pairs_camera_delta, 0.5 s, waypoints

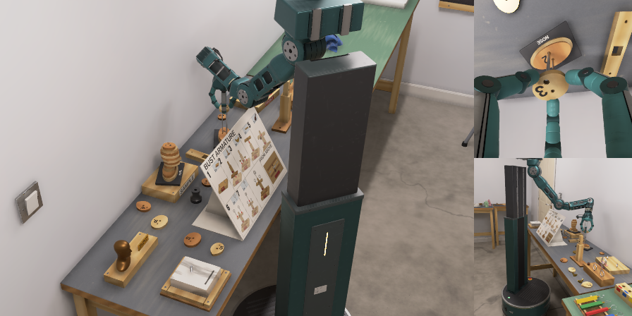R -50 -202 2412, 0 82 58, -87 28 -41, 39, tips 0 -28 151, 23 13 152, -24 14 151. Base. Camera 1409, 0 -81 -58

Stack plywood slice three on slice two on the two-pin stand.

position x=-1 y=+43 z=+31 grip=-15 thumb thumb_x=+0 thumb_y=+8 thumb_z=-3 index index_x=-8 index_y=-6 index_z=-3 middle middle_x=+10 middle_y=-10 middle_z=-5 | base forward=+0 left=+0 turn_left=+0.0
